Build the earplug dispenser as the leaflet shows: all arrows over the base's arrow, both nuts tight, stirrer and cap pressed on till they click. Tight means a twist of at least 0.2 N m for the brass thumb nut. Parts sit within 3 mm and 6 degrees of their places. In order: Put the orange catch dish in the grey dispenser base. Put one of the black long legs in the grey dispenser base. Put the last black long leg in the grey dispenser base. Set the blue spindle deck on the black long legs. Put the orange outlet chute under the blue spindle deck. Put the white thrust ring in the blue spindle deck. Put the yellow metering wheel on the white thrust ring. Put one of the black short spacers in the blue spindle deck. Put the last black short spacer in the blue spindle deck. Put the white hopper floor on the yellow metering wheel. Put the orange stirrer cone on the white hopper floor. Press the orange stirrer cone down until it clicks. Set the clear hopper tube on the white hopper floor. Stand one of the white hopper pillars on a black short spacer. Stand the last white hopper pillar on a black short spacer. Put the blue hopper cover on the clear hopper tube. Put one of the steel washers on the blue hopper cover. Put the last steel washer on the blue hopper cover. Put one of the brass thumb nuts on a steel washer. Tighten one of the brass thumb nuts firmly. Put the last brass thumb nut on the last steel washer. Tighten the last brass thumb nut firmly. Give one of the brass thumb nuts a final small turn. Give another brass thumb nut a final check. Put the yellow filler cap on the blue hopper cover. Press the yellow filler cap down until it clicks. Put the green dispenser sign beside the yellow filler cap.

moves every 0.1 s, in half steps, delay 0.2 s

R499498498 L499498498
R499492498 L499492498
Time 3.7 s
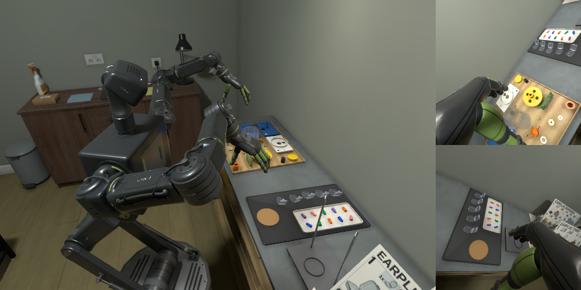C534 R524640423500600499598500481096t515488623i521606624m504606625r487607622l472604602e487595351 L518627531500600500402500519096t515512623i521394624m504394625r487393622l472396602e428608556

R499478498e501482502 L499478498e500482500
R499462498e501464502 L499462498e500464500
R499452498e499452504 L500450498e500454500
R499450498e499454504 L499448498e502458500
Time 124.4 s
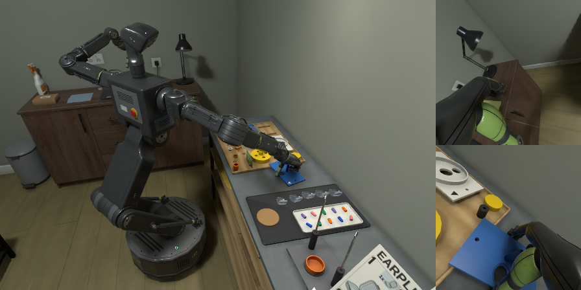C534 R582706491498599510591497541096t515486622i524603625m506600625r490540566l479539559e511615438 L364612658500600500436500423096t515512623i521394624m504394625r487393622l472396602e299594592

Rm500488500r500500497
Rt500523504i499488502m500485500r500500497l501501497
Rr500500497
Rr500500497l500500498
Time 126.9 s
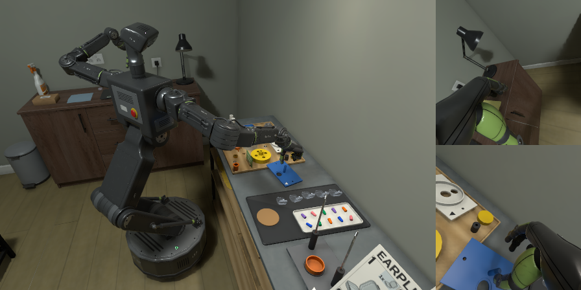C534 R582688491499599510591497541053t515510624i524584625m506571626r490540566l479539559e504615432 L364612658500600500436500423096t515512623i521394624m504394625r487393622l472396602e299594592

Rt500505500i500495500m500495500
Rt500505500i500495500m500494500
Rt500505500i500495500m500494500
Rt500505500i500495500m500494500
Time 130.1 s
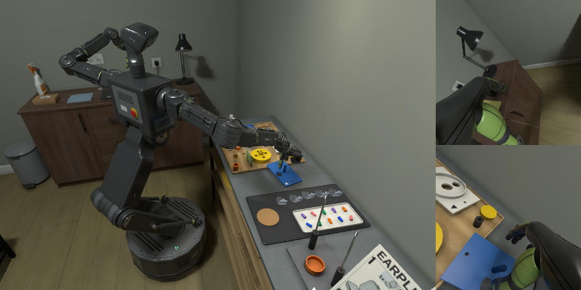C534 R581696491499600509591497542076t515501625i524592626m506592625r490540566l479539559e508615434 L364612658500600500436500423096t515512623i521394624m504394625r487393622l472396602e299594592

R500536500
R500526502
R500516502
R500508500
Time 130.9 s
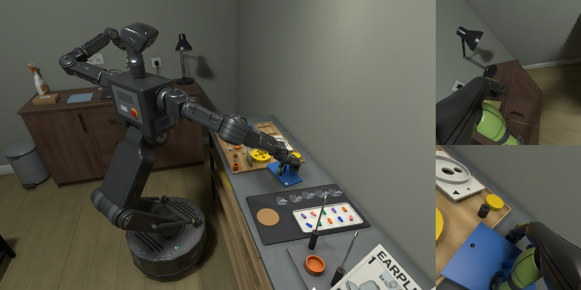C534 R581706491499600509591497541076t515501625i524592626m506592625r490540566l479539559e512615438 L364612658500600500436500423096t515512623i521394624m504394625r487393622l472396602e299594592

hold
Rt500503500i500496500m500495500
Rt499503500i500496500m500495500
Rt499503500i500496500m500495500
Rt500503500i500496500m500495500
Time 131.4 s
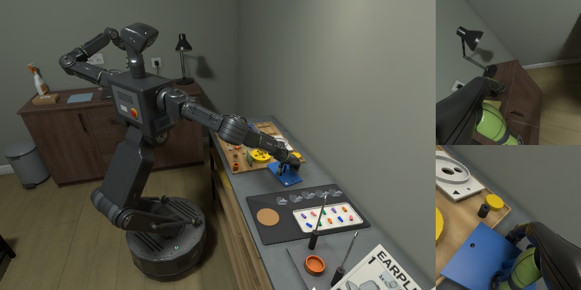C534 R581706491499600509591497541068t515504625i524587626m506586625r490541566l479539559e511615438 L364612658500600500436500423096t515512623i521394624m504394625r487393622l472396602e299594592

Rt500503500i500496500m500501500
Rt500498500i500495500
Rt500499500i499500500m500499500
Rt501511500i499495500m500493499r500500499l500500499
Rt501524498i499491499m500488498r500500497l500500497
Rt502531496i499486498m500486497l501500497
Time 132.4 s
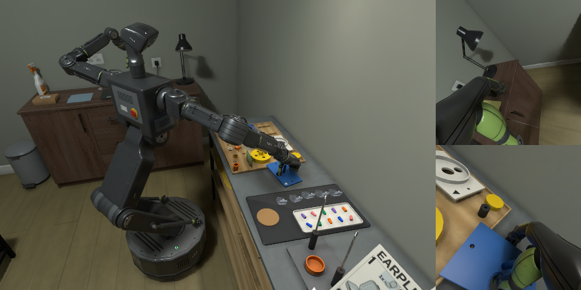C534 R581706491499600509591497541060t515508625i523583625m506582625r490540562l479539556e511615438 L364612658500600500436500423096t515512623i521394624m504394625r487393622l472396602e299594592

Rr500500497l500500498
R500498502
R500494502
R500490502r499501498l500501498
R500488500
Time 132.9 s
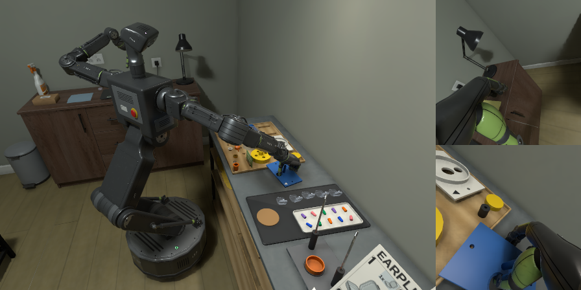C534 R581706491499600509591497541060t515507625i523582625m506582625r491540558l479540553e511615438 L364612658500600500436500423096t515512623i521394624m504394625r487393622l472396602e299594592

hold
R500496502
R500496502r500502499l500501499
hold
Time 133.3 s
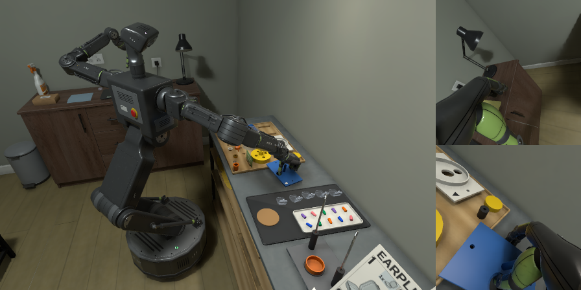C534 R581704491499600509591497541060t515507625i524582625m506582625r490541557l479541551e511614437 L364612658500600500436500423096t515512623i521394624m504394625r487393622l472396602e299594592

hold
R500488502
R500478502
R500464502
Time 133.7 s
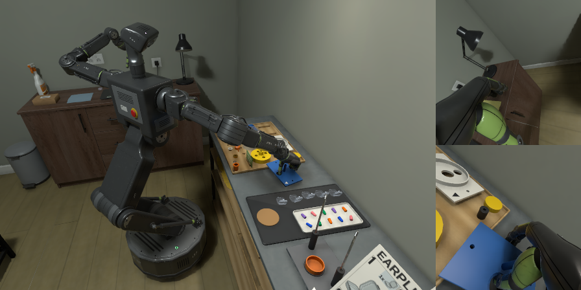C534 R581704491499600509591497541060t515507625i524582625m506582625r490543556l478542550e510614437 L364612658500600500436500423096t515512623i521394624m504394625r487393622l472396602e299594592

R500454500e481504483
R500440502e477504479
R500430502e473504477
R500424502
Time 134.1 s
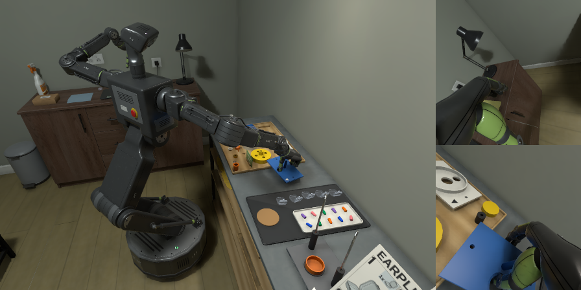C534 R582696491499600509591497541060t515507625i524582625m506582625r490543556l478542550e506615433 L364612658500600500436500423096t515512623i521394624m504394625r487393622l472396602e299594592

R500422502
R500430502
R500442500
R500466502
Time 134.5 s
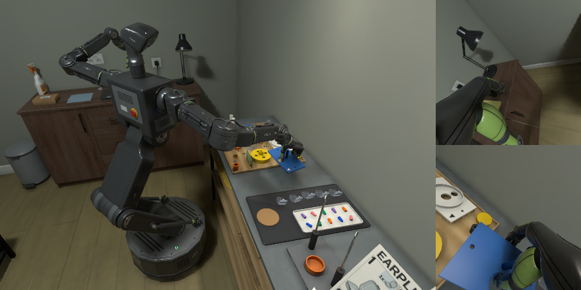C534 R582678491499600509591497541060t515507625i524582625m506582625r490543556l478542550e502615430 L364612658500600500436500423096t515512623i521394624m504394625r487393622l472396602e299594592

hold
hold
hold
Rt503530495
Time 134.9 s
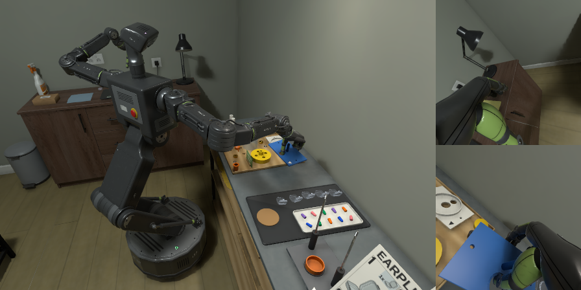C534 R582674491499600509591497541060t515507625i524582625m506582625r490543556l478542550e501615429 L364612658500600500436500423096t515512623i521394624m504394625r487393622l472396602e299594592

hold
B500499500
B496493497
B488482491
B480470485
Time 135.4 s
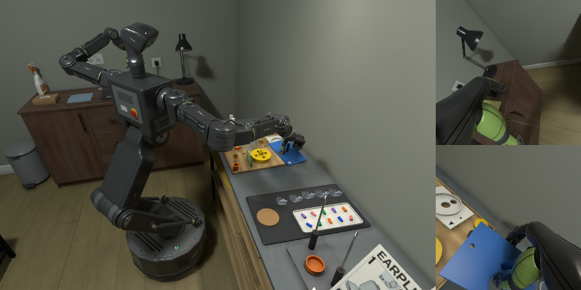C534 R582674491499600509591497541060t516507624i524582625m506582625r490543556l478542550e502615428 L364612658500600500436500423096t515512623i521394624m504394625r487393622l472396602e300594591

B474460481
Rt501530496 B469454478
B467451477
B468451477
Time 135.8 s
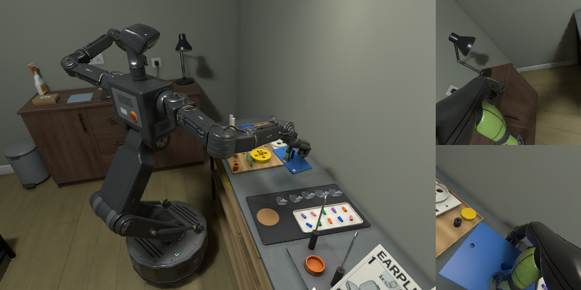C534 R586675462499600509593497536060t516507624i524582625m506582625r490543556l478542550e502615405 L377612641500600500432500427096t515512623i521394624m504394625r487393622l472396602e309594579

B471456479
B476464482
B483474487
B492486494
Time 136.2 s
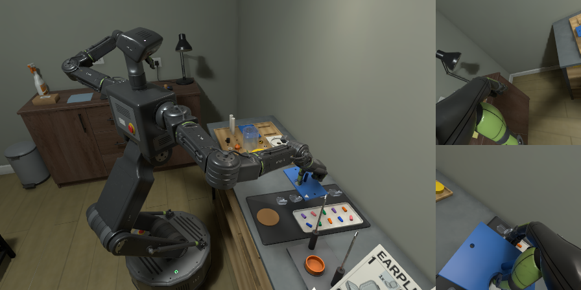C534 R588675431500600510595497531060t516507624i524582625m506582625r490543556l478542550e500615377 L390612621500600500428500431096t515512623i521394624m504394625r487393622l472396602e319594563

hold
hold
hold
Rt500530495
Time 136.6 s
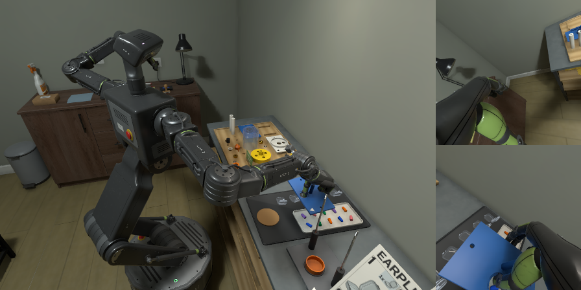C534 R588674424500600509596497529060t516507624i524582625m506582625r490543556l478542550e501615372 L393613618500600500427500432096t515512623i521394624m504394625r487393622l472396602e321594560

hold
hold
hold
hold
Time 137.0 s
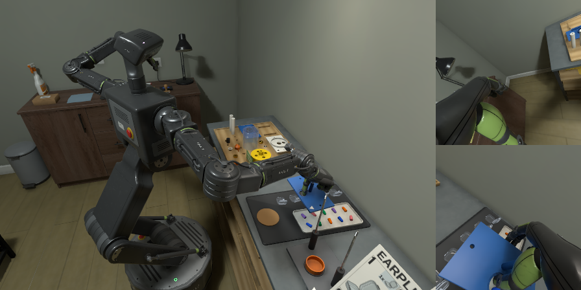C534 R588674423500600509596497529060t515507624i523582625m506582625r490543556l478542550e500615372 L393612617500600500427500432096t515512623i521394624m504394625r487393622l472396602e321594560

R501496504
R500486500
R499474496
R501458492498502500500
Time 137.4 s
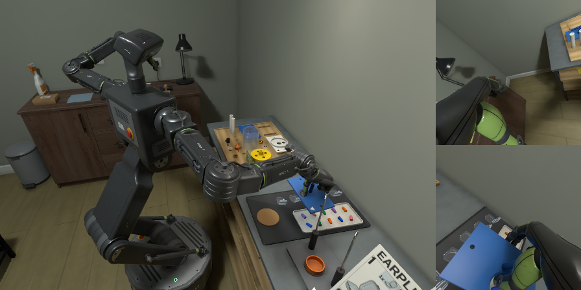C534 R588673423500600509596497529060t514507624i524582625m506582625r490543556l478542550e500615372 L393612617500600500427500432096t515512623i521394624m504394625r487393622l472396602e321594560

R500444490
R500426488496502501500
R501412484496502499500
R501402482496502499500t503530496e502504502
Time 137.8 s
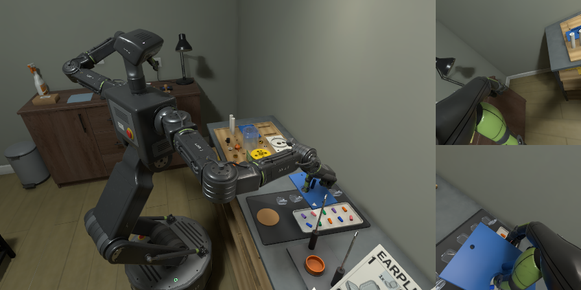C534 R588662420500600508596498528060t514507624i524582625m506582625r490543556l478542550e499614372 L393612617500600500427500432096t515512623i521394624m504394625r487393622l472396602e321594560

R500394476496502501500e509504504
R500396465494502501500e509500504
R499406453494502501500e513494506
R499432431494502501500e502500502
